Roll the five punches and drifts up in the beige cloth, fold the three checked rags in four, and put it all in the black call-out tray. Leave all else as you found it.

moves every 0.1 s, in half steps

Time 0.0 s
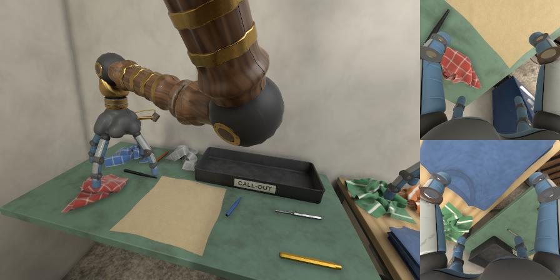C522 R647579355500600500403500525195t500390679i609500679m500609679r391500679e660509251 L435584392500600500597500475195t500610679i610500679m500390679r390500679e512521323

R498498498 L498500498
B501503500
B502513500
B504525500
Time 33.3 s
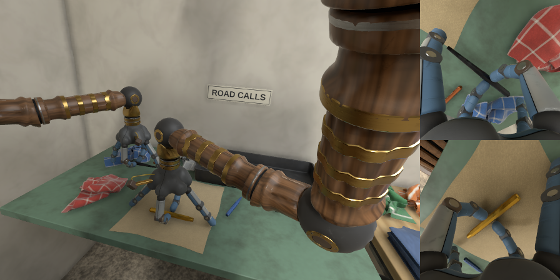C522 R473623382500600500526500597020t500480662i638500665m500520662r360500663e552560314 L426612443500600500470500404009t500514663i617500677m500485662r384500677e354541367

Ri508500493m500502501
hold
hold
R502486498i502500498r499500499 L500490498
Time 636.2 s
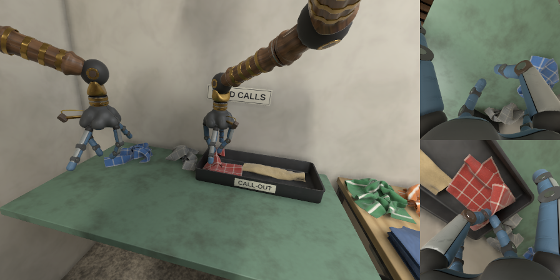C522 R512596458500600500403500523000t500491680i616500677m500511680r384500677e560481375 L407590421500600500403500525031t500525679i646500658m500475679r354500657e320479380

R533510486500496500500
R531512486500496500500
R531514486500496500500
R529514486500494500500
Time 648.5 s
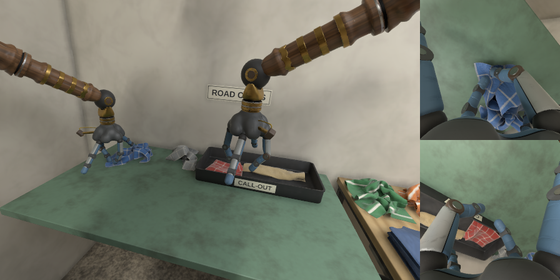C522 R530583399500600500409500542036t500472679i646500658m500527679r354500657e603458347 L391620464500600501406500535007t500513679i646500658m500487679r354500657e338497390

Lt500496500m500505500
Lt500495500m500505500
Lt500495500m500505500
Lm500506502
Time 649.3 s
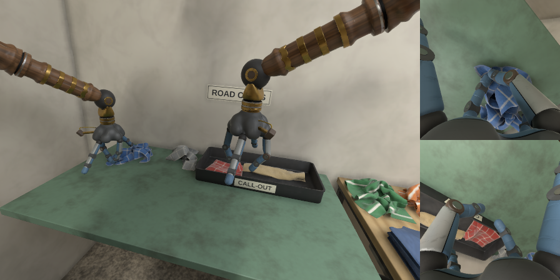C522 R530583399500600500409500542036t500472679i646500658m500527679r354500657e603458347 L391620464500600501406500535000t500507679i644500659m500493679r357500660e338497390

Li491500507r508500506
Li492500506r508500506
Li492500506r508500505
Li492500505r508500505
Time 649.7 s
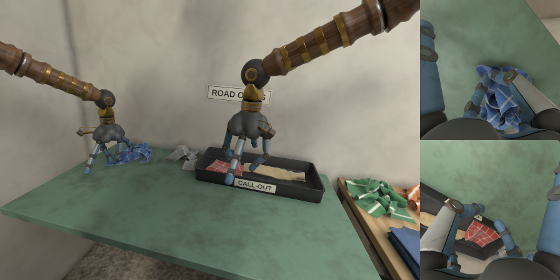C522 R530582399500600500409500542036t500472679i646500658m500527679r354500657e603458347 L391620464500600501406500535000t500507679i632500669m500494679r369500668e338497390

Li492500505r508500505
Lt500490494m500513492r508500505
Lt500488493i494500503m500516490r508500505
Li494500503r509500504
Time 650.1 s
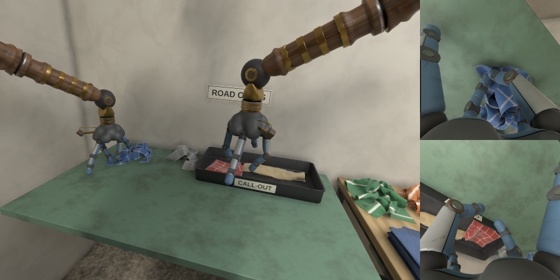C522 R530583399500600500409500542036t500472679i646500658m500527679r354500657e603458347 L391620464500600501406500535000t500507679i624500673m501494679r378500674e338497390

Lr508500504
Li495500502
Li495500502
Li495500502
hold
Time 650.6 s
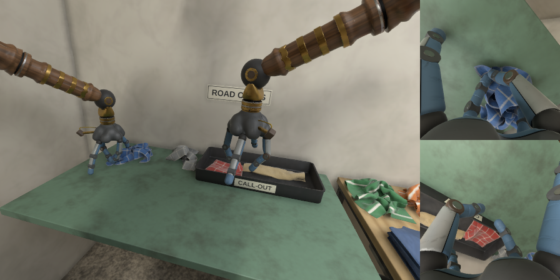C522 R530582399500600500409500542036t500472679i646500658m500527679r354500657e603458347 L391620464500600501406500535000t500507679i617500676m501494679r384500677e338497390

L500498498
L502494496
L502490496
L502480494
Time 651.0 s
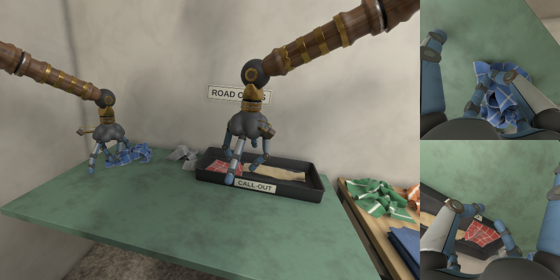C522 R530583399500600500409500542036t500472679i646500658m500527679r354500657e603458347 L391619464500600501406500535000t500507679i616500677m500493679r384500677e338496390

L504470494
L504466494
L502466496
L502466494
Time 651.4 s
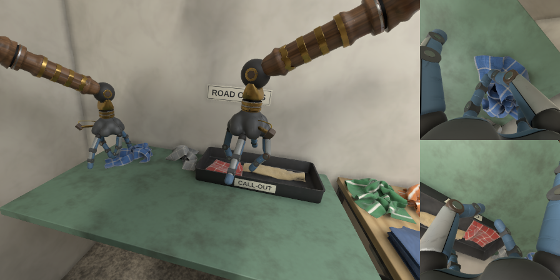C522 R530582399500600500409500542036t500472679i646500658m500527679r354500657e603458347 L391612463500600501406500535000t500507679i616500677m500493679r384500677e335493389

L504468494498500500500
L504474496t500491495i501500500m500513492r499500499e504484508
L502480496i503500499r497500499
L502488496t500494497i498500501m500507496r502500501
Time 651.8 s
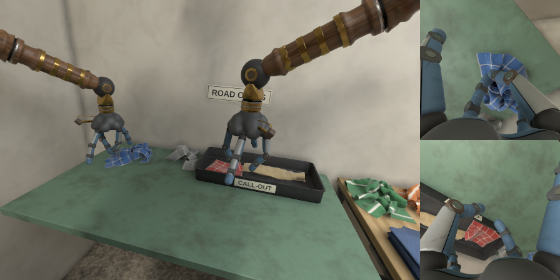C522 R530583399500600500409500542036t500472679i646500658m500527679r354500657e603458347 L392607463500600500406500535000t500508679i618500676m500493679r383500676e334489389

Lt500497498i506500497m500504497r493500497
Li512500494m500503497r488500494
Lt500497498i516500491r484500491
L502498498500498500500t500497498m500505497r488500493
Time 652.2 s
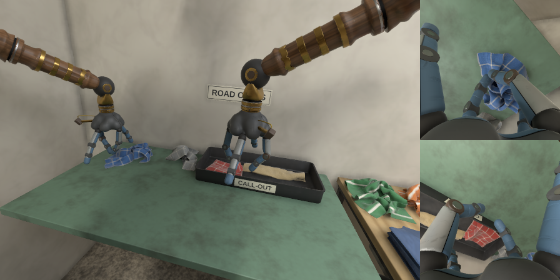C522 R530582399500600500409500542036t500472679i646500658m500527679r354500657e603458347 L392607463500600500406500535000t500508679i629500670m500492679r371500670e334489389

L502498496500494500500t500503499i509500494m500499499r491500494
L502498496500490500500t500516501i511500492m500487500r489500492
L502500496500482500500t500516499i513500490m500478500r488500490
L504500494500476500500t500520500m500479501r490500491
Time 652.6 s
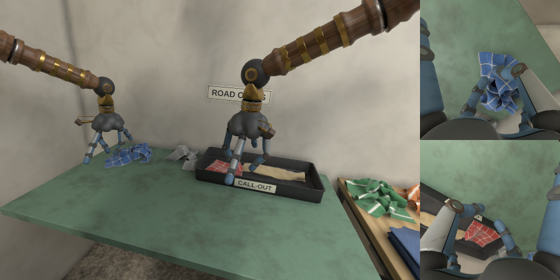C522 R530582399500600500409500542036t500472679i646500658m500527679r354500657e603458347 L392607462500600500403500525023t500522679i642500661m500479678r358500661e334490389

L504500494500474500500t500511500i506500495
L504500494500472500500
L504502496502472500500e508506504
L504502496502474500500r499500500
